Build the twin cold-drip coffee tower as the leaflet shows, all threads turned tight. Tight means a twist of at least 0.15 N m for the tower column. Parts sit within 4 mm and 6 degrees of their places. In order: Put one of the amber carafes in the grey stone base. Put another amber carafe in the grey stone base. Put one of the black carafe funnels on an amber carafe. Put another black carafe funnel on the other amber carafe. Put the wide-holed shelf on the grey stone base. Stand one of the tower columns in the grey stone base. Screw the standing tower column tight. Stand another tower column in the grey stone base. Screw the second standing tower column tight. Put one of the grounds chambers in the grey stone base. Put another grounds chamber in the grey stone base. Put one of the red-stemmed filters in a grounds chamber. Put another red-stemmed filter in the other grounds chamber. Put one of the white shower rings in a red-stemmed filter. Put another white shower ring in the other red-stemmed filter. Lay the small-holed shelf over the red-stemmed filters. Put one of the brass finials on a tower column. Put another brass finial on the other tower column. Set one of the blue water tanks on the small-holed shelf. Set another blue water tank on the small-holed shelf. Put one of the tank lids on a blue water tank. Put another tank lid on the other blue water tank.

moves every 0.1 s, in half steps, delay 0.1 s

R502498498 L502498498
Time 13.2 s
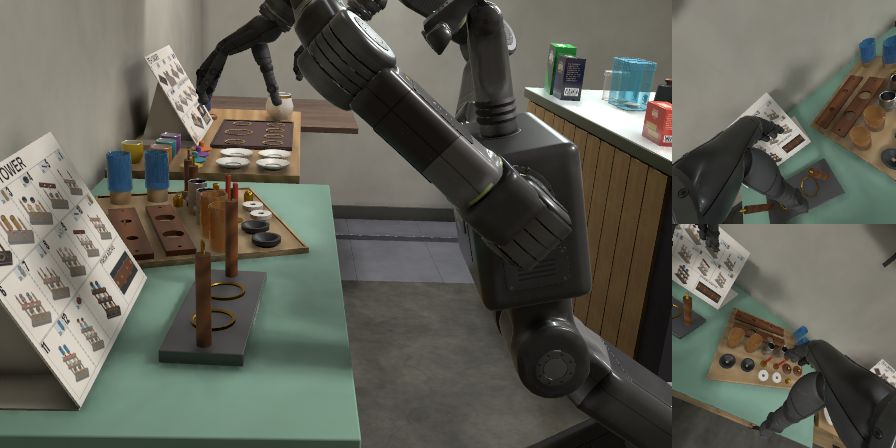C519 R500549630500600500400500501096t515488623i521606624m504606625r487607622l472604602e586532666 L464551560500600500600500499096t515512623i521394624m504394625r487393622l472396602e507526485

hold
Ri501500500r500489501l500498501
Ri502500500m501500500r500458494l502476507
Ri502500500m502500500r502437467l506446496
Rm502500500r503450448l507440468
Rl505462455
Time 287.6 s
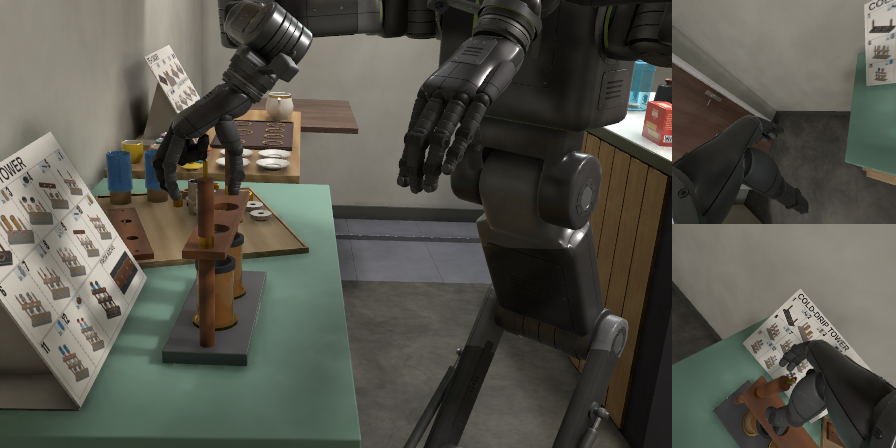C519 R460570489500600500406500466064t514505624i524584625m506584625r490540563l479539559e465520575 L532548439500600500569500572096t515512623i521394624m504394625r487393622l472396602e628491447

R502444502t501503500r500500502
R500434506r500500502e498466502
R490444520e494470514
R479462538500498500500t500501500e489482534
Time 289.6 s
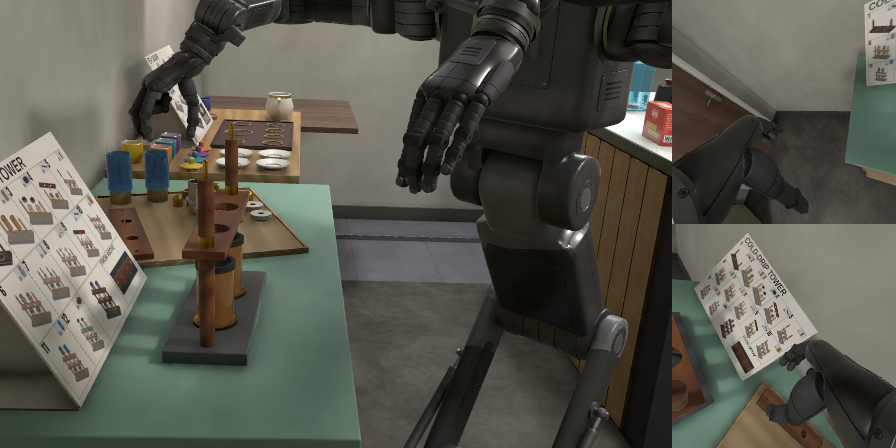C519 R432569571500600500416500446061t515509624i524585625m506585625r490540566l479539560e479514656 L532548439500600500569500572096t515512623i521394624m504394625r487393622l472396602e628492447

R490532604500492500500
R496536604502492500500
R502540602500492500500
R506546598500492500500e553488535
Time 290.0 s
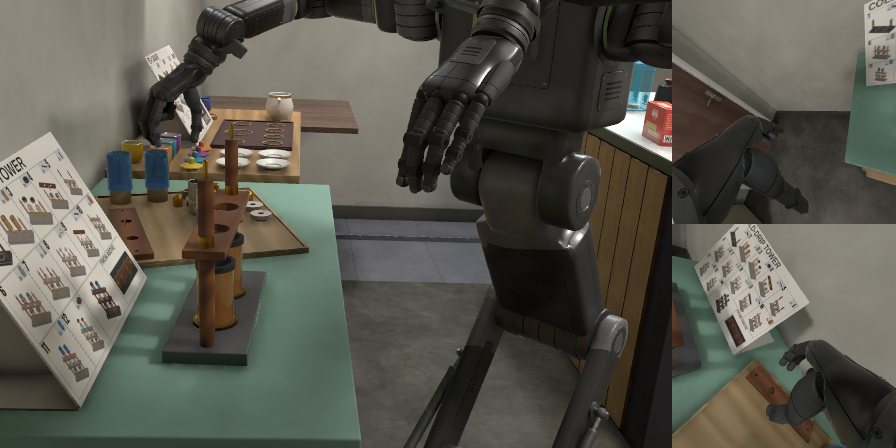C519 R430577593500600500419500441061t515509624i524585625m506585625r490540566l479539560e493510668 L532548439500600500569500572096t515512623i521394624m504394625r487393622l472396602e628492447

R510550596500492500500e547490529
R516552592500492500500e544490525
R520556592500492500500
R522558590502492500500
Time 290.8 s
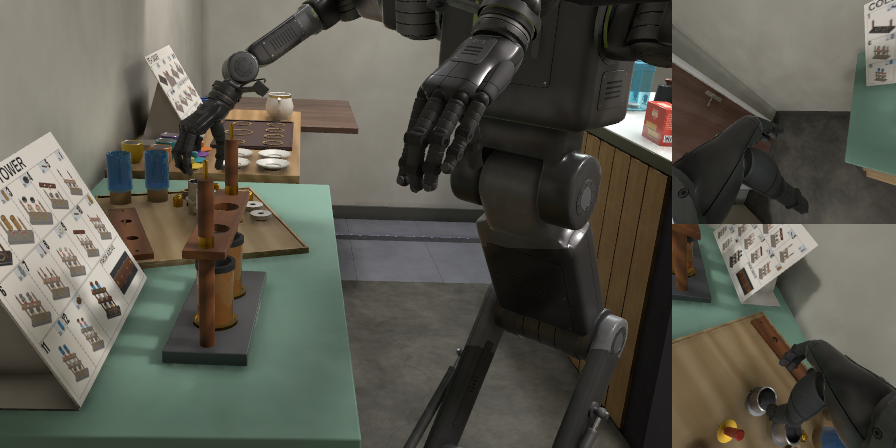C519 R436600632500600499426500433061t515509624i524585625m506585625r490540566l479539560e510509678 L532548439500600500569500572096t515512623i521394624m504394625r487393622l472396602e628491447

R502530512
R500518502
R502506498
R502500498
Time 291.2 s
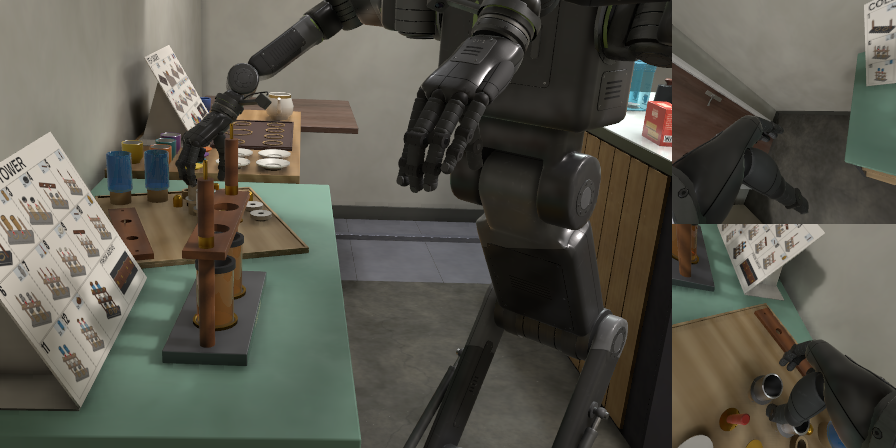C519 R436606634500600500427500432061t515509624i524585625m506585625r490540566l479539560e511514679 L532548439500600500569500572096t515512623i521394624m504394625r487393622l472396602e628491447

hold
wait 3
R500498496
R500498494
hold
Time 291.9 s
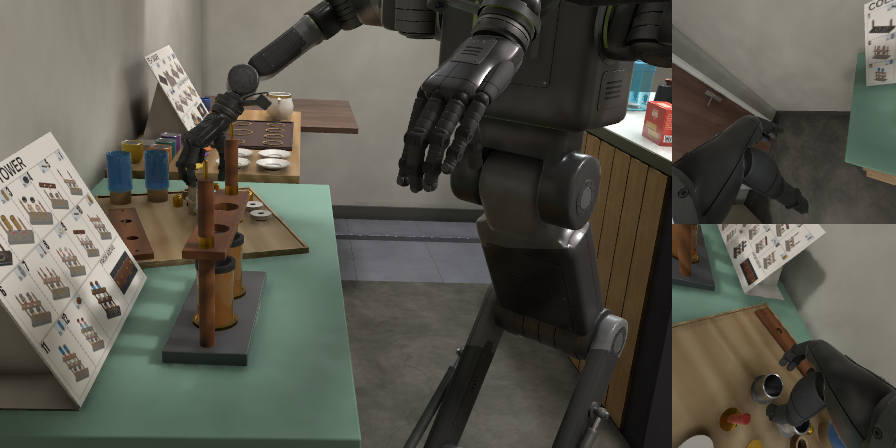C519 R437606634500600500427500432061t515509624i524585625m506585625r490540566l479539560e511514679 L532548439500600500569500573096t515512623i521394624m504394625r487393622l472396602e628491447

hold
hold
R500514498
R500530498
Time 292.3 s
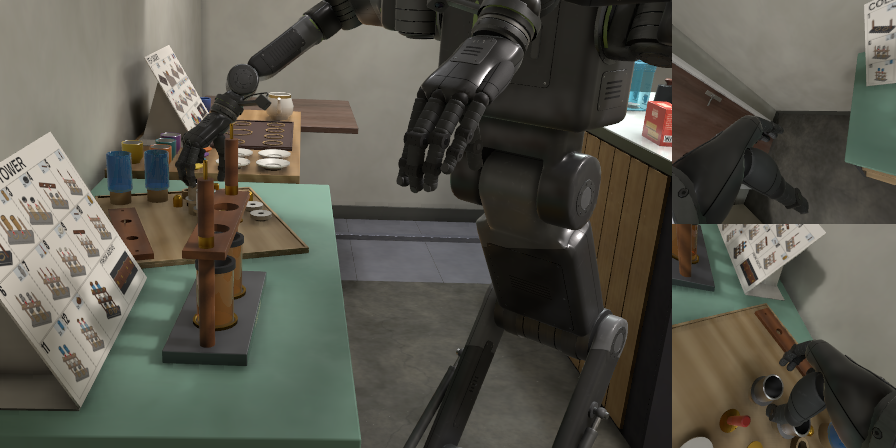C519 R436607634500600500427500432061t515509624i524585625m506585625r490540566l479539560e510514678 L532548439500600500569500572096t515512623i521394624m504394625r487393622l472396602e628491447

R500538498
R500538498
R502528498
R502514498
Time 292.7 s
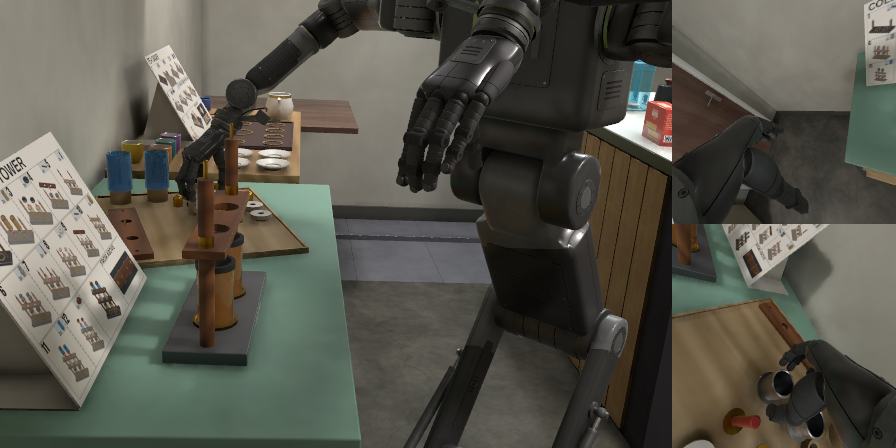C519 R436615634500600500427500432061t515509624i524585625m506585625r490540566l479539560e508518677 L532548440500600500569500572096t515512623i521394624m504394625r487393622l472396602e628491447

R502504500
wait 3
Rt500503500i500497500m500497500
Rt500505500i500495500m500495500
Ri500495500m500495500
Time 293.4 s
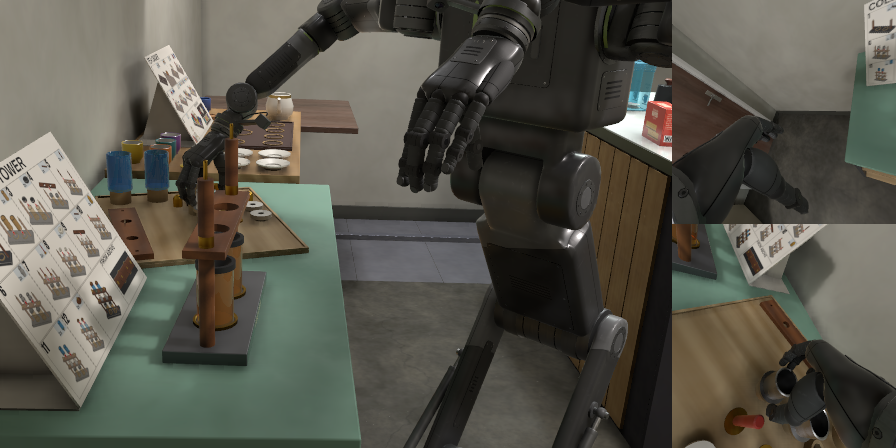C519 R436616634500600500427500432059t515510624i524584626m506584625r490540566l479539560e507519677 L532548439500600500569500573096t515512623i521394624m504394625r487393622l472396602e628491447

Rt500504500i500495500m500495500
Rt500504500i500495500m500495500
Rt500504500i500495500m500495500
Rt500504500i500495500m500495500
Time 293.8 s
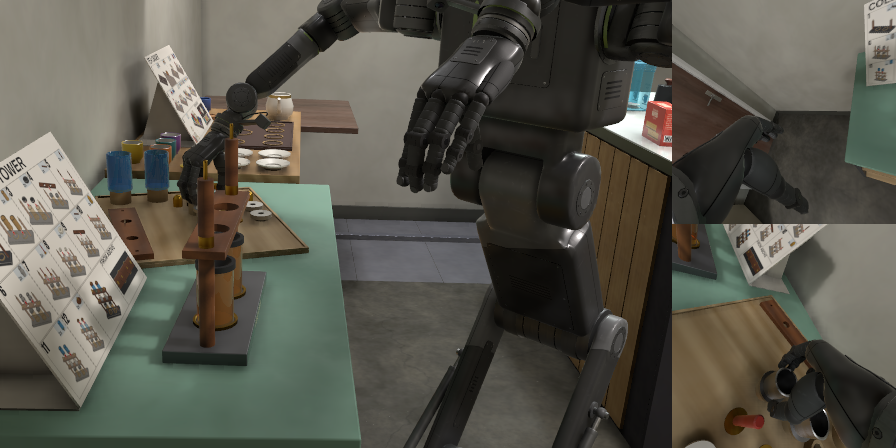C519 R436616634500600500427500432047t515515624i524577626m506577625r490540566l479539560e507519677 L532548439500600500569500572096t515512623i521394624m504394625r487393622l472396602e628491447

Rt500504500i500494500m500495500
Rt500504500i500494500m500495500
Rt500501500i500497500m500495500
Rt500505499m500499499
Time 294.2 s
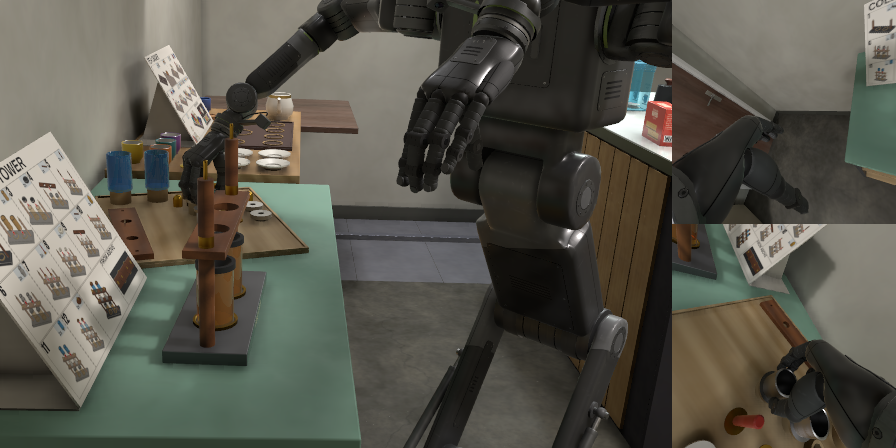C519 R436616634500600500427500432038t515519625i524571626m506572625r490540566l479539560e507519677 L532548439500600500569500572096t515512623i521394624m504394625r487393622l472396602e628491447

Rt501514497i499494498m500496498r500500497l500501498
Rt502522495i499490497m500492497l501500497
Rt502522495m500491497r500500497l501501497
R500494498i498488497m500489497r500500497l501501497
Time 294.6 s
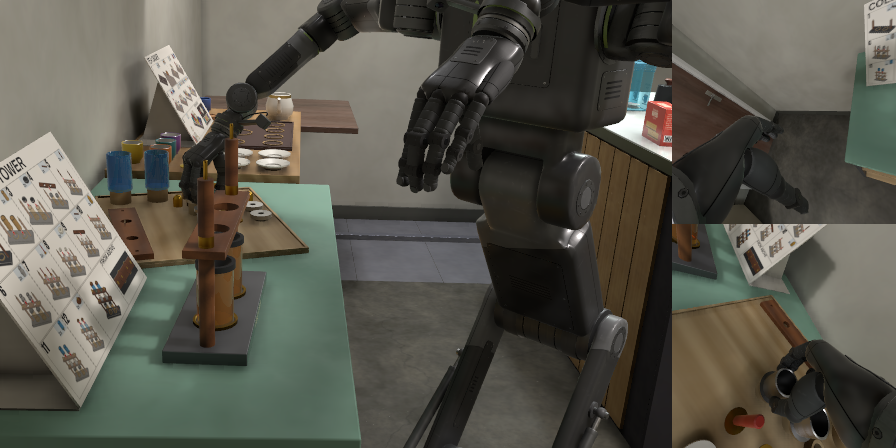C519 R436617634500600500427500432035t515521624i524571625m506571625r490540564l479539558e507519677 L532548439500600500569500572096t515512623i521394624m504394625r487393622l472396602e628491447

R500482492t502521495r500500497
R498468486500502500500r500500497l500500498
R493458472500506500500r500500497l500500498
R489454458502508500500
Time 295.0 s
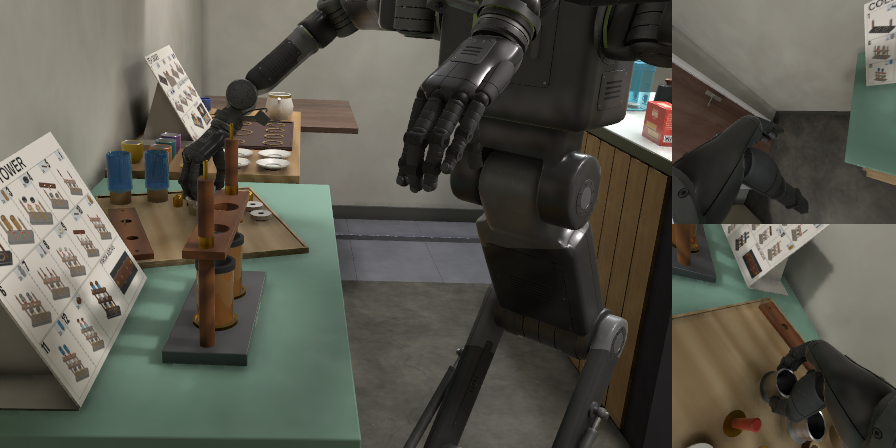C519 R436613633500600500426500433035t515521624i524570625m506571625r490540560l479540555e507517677 L532548440500600500569500572096t515512623i521394624m504394625r487393622l472396602e628491447

R487454446502510500500t502522495r500501497l500501498e460444477
R487456438500510500500
R487452432498512500500
R487446424498514498500r499501499l500501499
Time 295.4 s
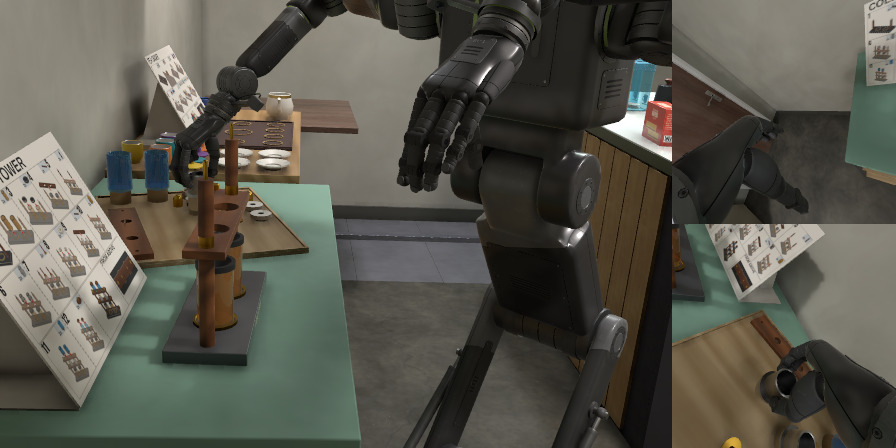C519 R433604623500600501422500438035t515521624i524570625m506571625r490541557l478541552e500506673 L532548439500600500569500573096t515512623i521394624m504394625r487393622l472396602e628491447

R484438418500516500500
R486438410500518502500
R492442406500518502500i499489498r500502499
R498446406500518500500
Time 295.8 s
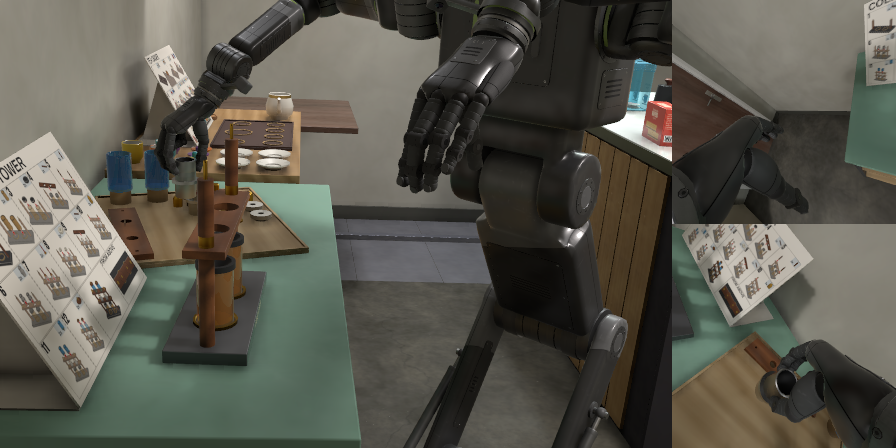C519 R430592605500600500415500447035t515521624i524570625m506571625r490542556l478542551e496508671 L532548439500600500569500572096t515512623i521394624m504394625r487393622l472396602e628491447

R504450404500518500500
R508456402500516500500
R514460400500516500500
R518462398500516500500
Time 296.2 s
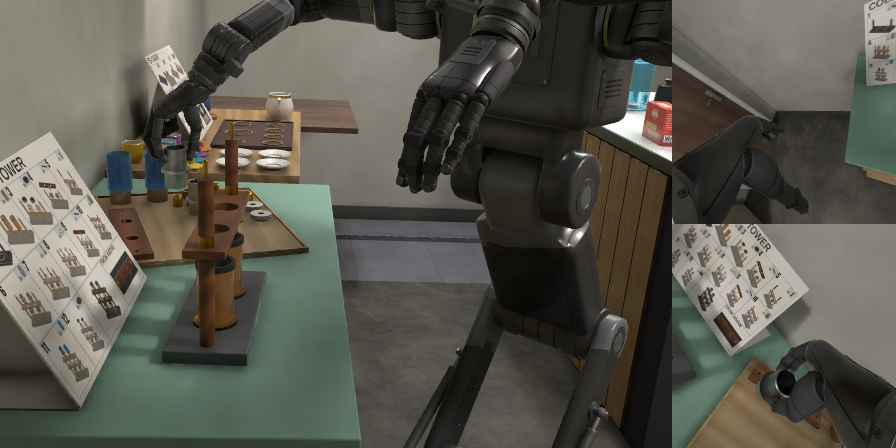C519 R430582585500600500409500458035t515521624i524570626m507571625r490543556l478542551e487511663 L532548439500600500569500572096t515512623i521394624m504394625r487393622l472396602e628491447

R520464398500516500500
R520464400500516500500
R522466400500516500500
R524466402500516500500e446504399
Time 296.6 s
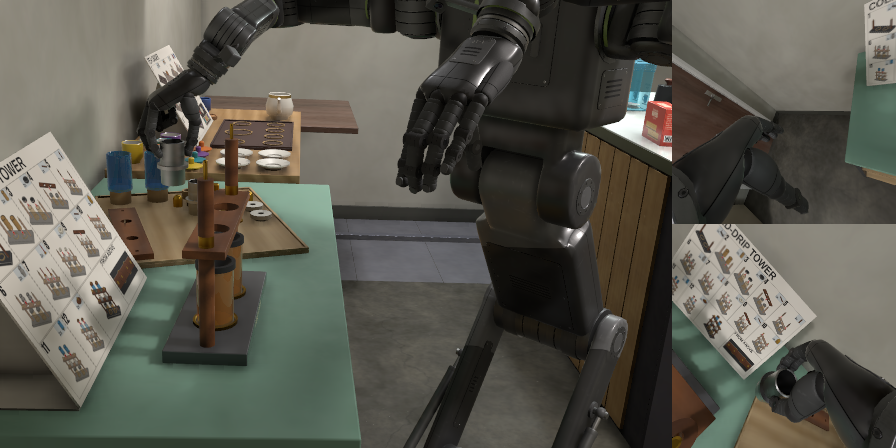C519 R434574563500600500405500470035t515521624i524570626m507571625r490543556l478542551e473515648 L532548439500600500569500572096t515512623i521394624m504394625r487393622l472396602e628491447

R528468399500516500500e452500395
R532470401500516500500e460498389
R538476403500518500500e468496389
R546480405500518500500
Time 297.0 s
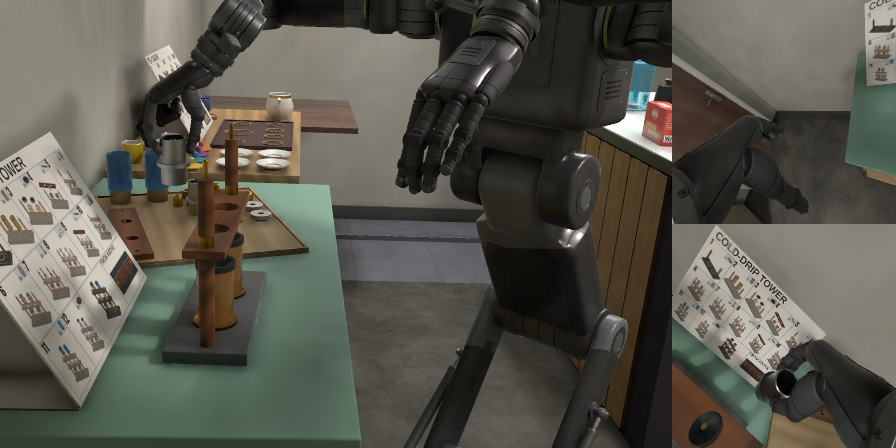C519 R440568541500600500402500482035t515521624i524570626m507571625r490543556l478542551e463515625 L532548439500600500569500572096t515512623i521394624m504394625r487393622l472396602e628491447

R552486407502516500500
R556490411500516502500
R558496417500514500500
R553500429500512500500
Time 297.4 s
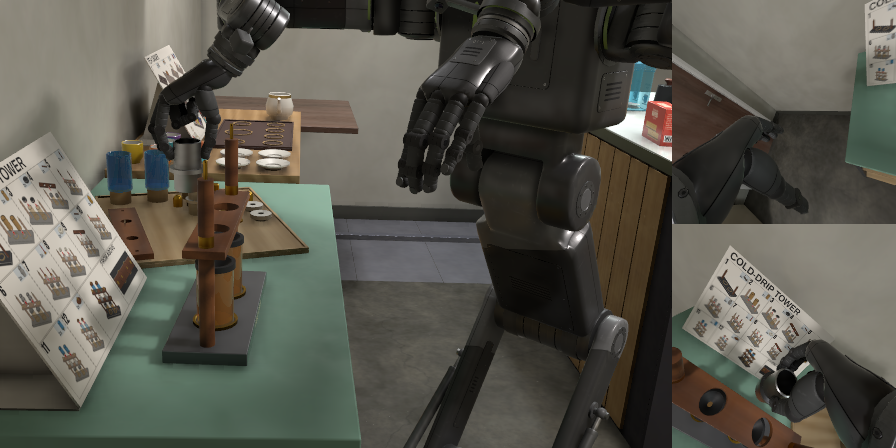C519 R450565521500600500400500495035t515521624i524570626m507571625r490543556l478542551e460516600 L532548439500600500569500572096t515512623i521394624m504394625r487393622l472396602e628492447

R543504445500510500500
R529514465500508500500e511506450
R518522482e507508472
R508520492498502500500e504510488
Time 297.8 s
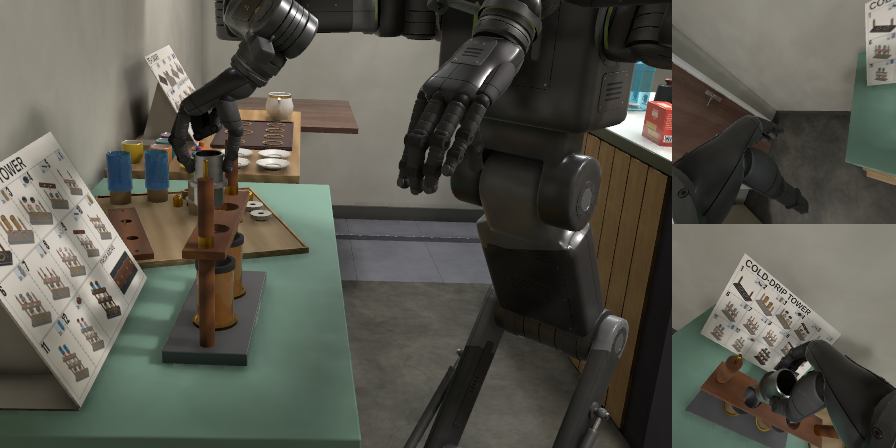C519 R459567508500600501400500503035t515521624i524570626m507571625r490543556l478542551e462517583 L532548439500600500569500572096t515512623i521394624m504394625r487393622l472396602e628491447

R502512500e502506494
R500502502
hold
hold
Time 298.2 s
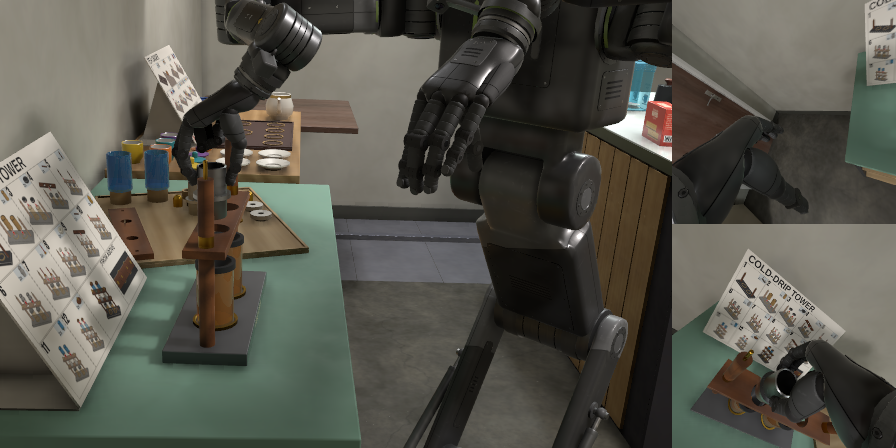C519 R460570507500600500400500504035t515521624i524570626m507571625r490543556l478542551e463518582 L532548439500600500569500572096t515512623i521394624m504394625r487393622l472396602e628491447

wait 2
R500498504
R500498506
hold
R502496504
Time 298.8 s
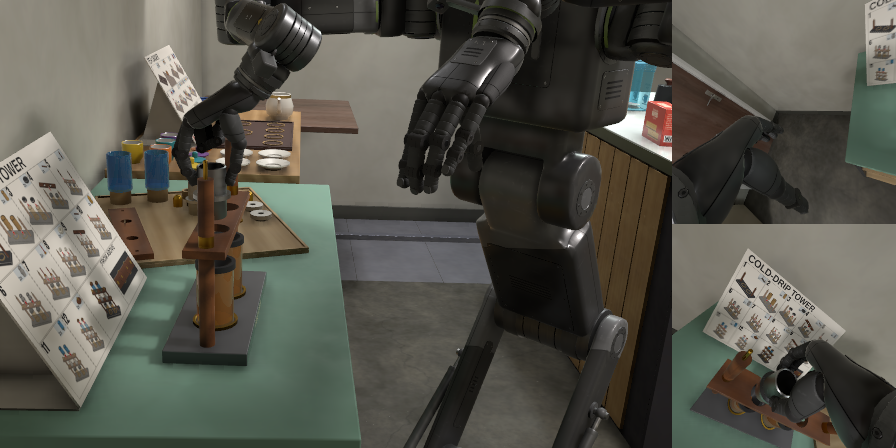C519 R460571507500600500400500504035t515521624i524570626m507571625r490543556l478542551e463519582 L532548439500600500569500573096t515512623i521394624m504394625r487393622l472396602e628491447

hold
hold
Rt503522495i498489497
hold
hold
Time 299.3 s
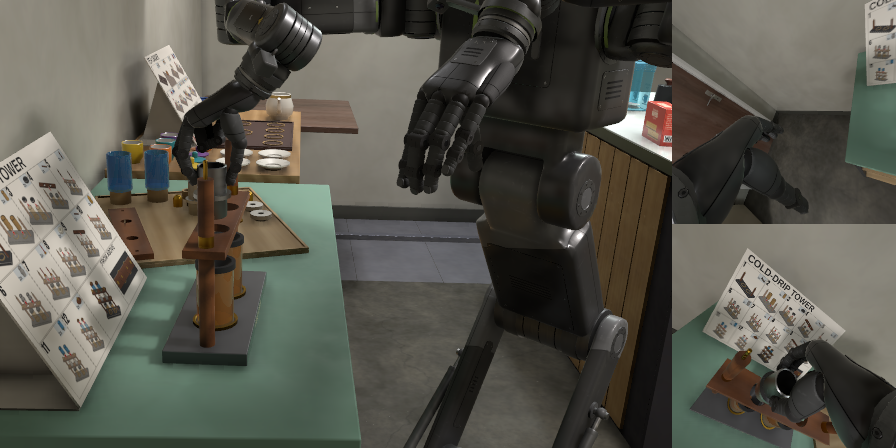C519 R460570507500600500400500504035t515521624i524570626m507571625r490543556l478542551e463519582 L532548439500600500569500572096t515512623i521394624m504394625r487393622l472396602e628491447

R502506502
R504516504502500502500
R504522504
R504522502
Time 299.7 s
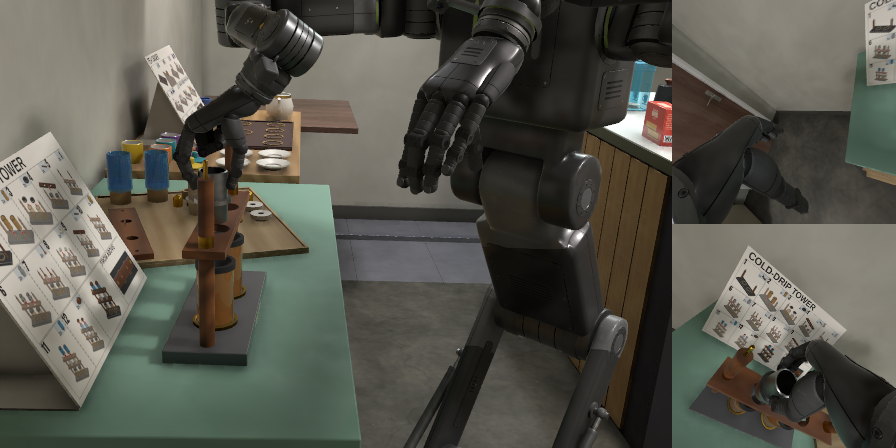C519 R461573507499600501400499504035t516521624i524570625m507571625r490543556l478542551e463519582 L532548439500600500569500572096t515512623i521394624m504394625r487393622l472396602e628491447

R502524502
R502526502
R502528504
R500528502
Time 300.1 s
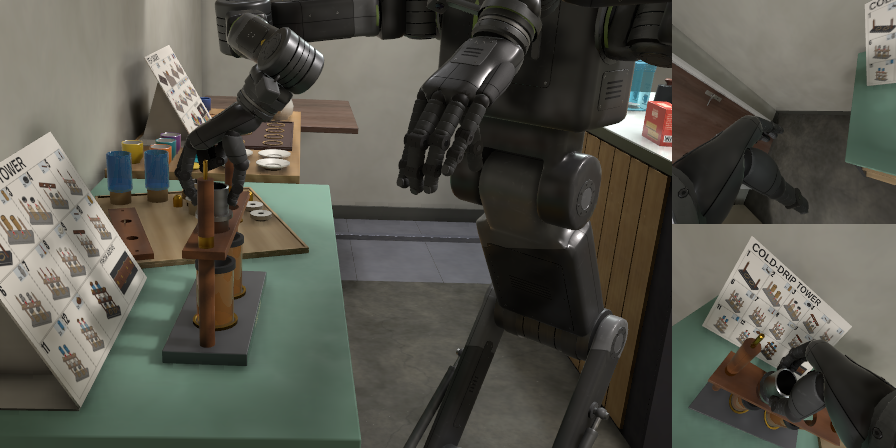C519 R461579507499600501400499504035t516521624i524570625m507571625r490543556l478542551e463523582 L532548439500600500569500572096t515512623i521394624m504394625r487393622l472396602e628491447

R500522502
R502514502
R502504502
hold
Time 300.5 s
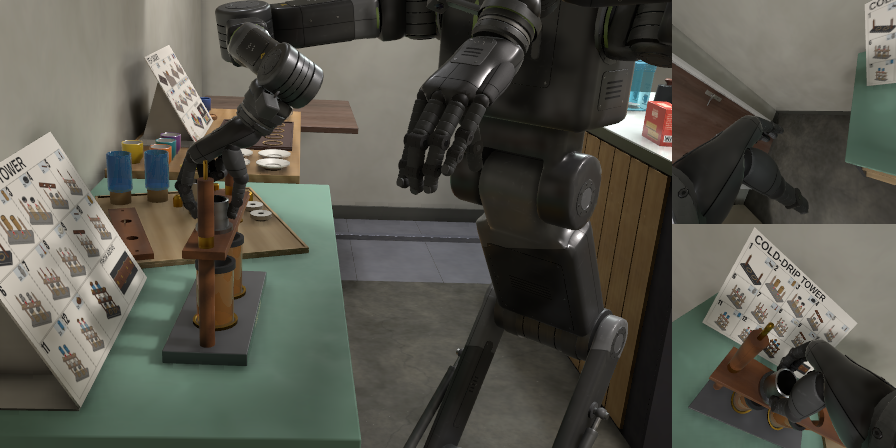C519 R461583507499600501400499504035t516521624i524570625m507571625r490543556l478542551e464525582 L532548439500600500569500572096t515512623i521394624m504394625r487393622l472396602e628491447

hold
Rt501511498i500494499m500495499
Rt500501500i500499500m500499500
Rt500499500i500501500m500501500
Rt500499500i499502500m500502500
R502502502t500498500i500502500m500502500
R502496502t500498500i500503500m500503500
R500480502t500492500i500509500m500508500r500498504l501498502
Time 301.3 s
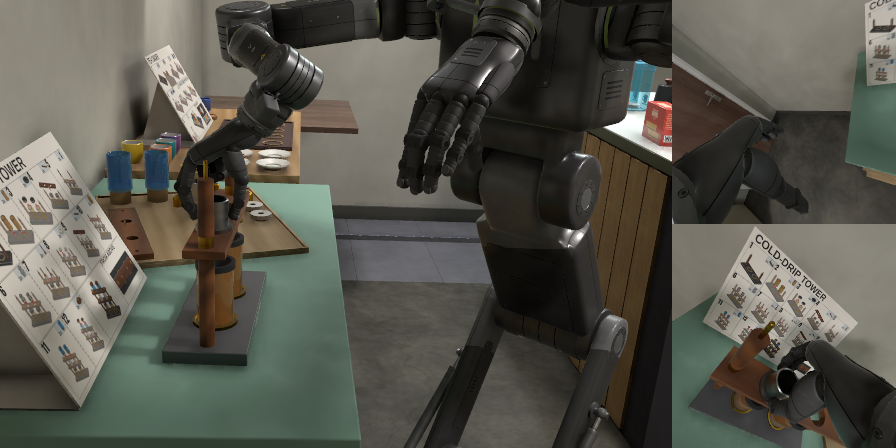C519 R461584507499600501400499504040t516518625i524573626m507573625r490543556l478542551e464525582 L532548439500600500569500572096t515512623i521394624m504394625r487393622l472396602e628491447

R498462502t500491500i500511500m500510500r500499503l500499503
R492450500500498500500t499493500m500508500r500498507l501498505
R484444502500494500500r500500504l500499504
R476458516500490500500r500500504
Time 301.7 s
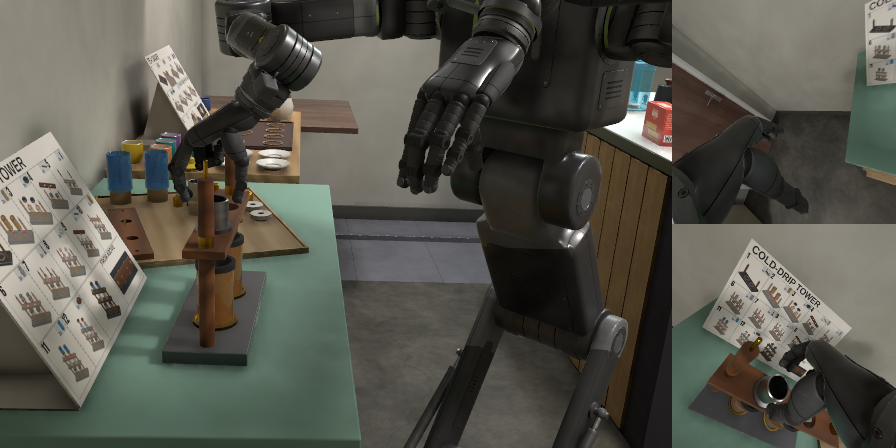C519 R460576507499600501400499502059t515509625i524584626m507583625r490541561l478540555e463523582 L532548439500600500569500572096t515512623i521394624m504394625r487393622l472396602e628491447

R473476533500488500500r500500502l500500502
R475488544500486500500r500500502
R477494550498486500500t500501500l501500502e491488562
R479498552498488500500r500499501
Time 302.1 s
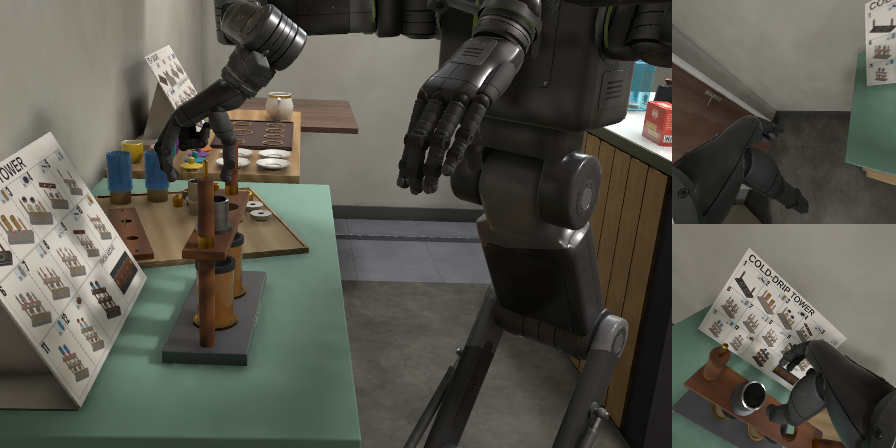C519 R454571514499600501400499493061t515509625i524584626m507584625r490541564l478540558e461520591 L532548439500600500569500572096t515512623i521394624m504394625r487393622l472396602e628491447

R481500550500488500500r500499501
R483502550500488500500r500499501
R481502554500488500500
R475502566500484500500
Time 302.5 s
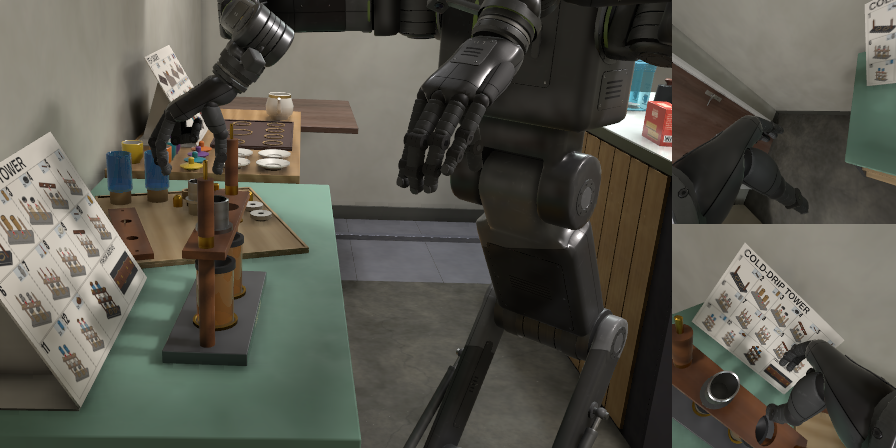C519 R450572525499600500401499484060t515509625i524584626m507584625r490540565l479539559e460518605 L532548439500600500569500572096t515512623i521394624m504394625r487393622l472396602e628491447

R472502581500480500500
R468504595500478500500
R464506605500478500500
R462506609500476500500
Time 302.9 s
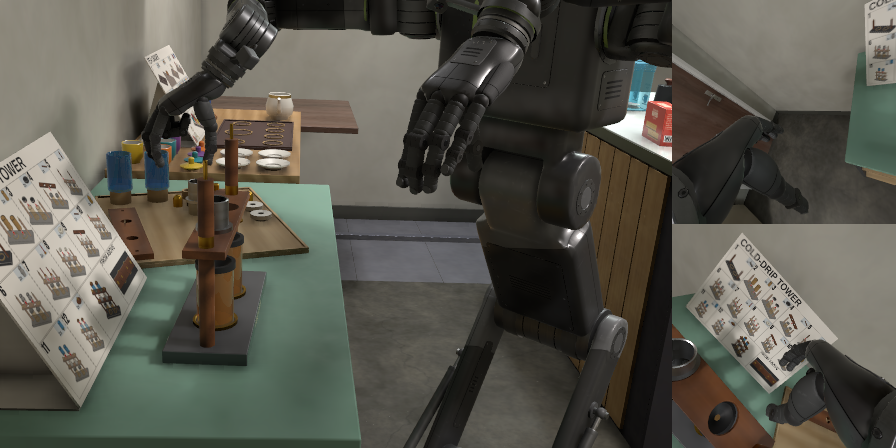C519 R443573543499600500405499469060t515509625i524584626m507584625r490540566l479540559e464517627 L532548439500600500569500572096t515512623i521394624m504394625r487393622l472396602e628491447

R464506607500476500500
R468508607500476500500
R470510607500474500500
R474516609500474500500
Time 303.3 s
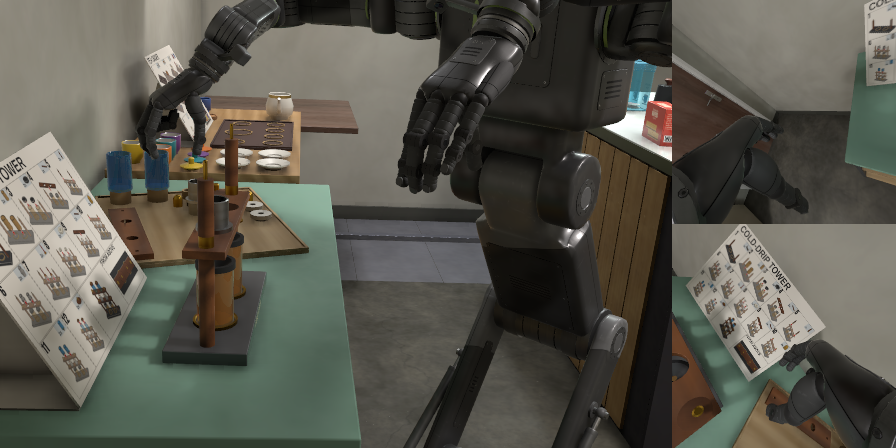C519 R435575566499600500412499453060t515509625i524584626m507584625r490540566l479540559e476515651 L532548439500600500569500572096t515512623i521394624m504394625r487393622l472396602e628491447

R480520608500476500500e565484569
R486524606500476500500e565488559
R490526606500474500500e561488549
R496530606500474500500e555484539
